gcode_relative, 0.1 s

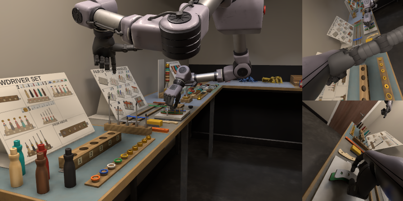R 330 -213 896, 13 3 -99, 21 98 6, 9, tips 14 28 109, 22 59 110, 5 45 63, -12 43 56, -28 40 51. L 390 329 1122, -9 15 -99, -49 85 17, 76, tips 122 -1 32, 30 -143 97, 5 -40 64, -11 -38 59, -27 -36 55. Base. Camera -73 1118 1196, 36 -92 -18, -93 -37 0

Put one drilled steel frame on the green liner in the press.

T1 G91 G1 X0.2 Y0.1 Z-2.1 A0.1 B-0.2 C-0.1 S0.0
